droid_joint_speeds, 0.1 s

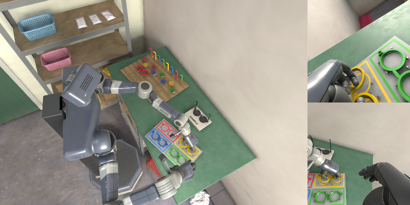R joints 89 86 -51 91 106 -89 10, 421 -398 307, 1 39 -92, 100 6 3, 96, tips 15 -12 123, 21 106 124, 4 106 125, -13 107 122, -28 104 102. L joints -20 81 -96 31 99 -43 -14, 576 -228 29, 0 1 -100, -48 88 1, 13, tips 17 -27 107, 18 -66 108, 6 -44 65, -10 -43 58, -22 -42 53. Torso joints 577. Base. Camera 228 -619 1274, 15 53 -83, 97 -26 0

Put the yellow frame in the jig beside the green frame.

[0.00, -0.01, 0.00, -0.01, 0.00, 0.00, -0.02, 0.00, 0.000, 0.000, 0.000, 0.000, 0.000, 0.000, 0.000, 0.000, 0.000, 0.000, 0.000, 0.000, 0.000, 0.000, 0.000, -0.02, -0.01, 0.00, -0.02, 0.00, 0.01, 0.00, 0.91, 0.001, 0.010, 0.004, -0.007, -0.013, 0.000, 0.000, 0.000, 0.000, 0.000, 0.000, 0.000, 0.000, 0.000, 0.000, 0.000, 0.000, 0.000, 0.00]
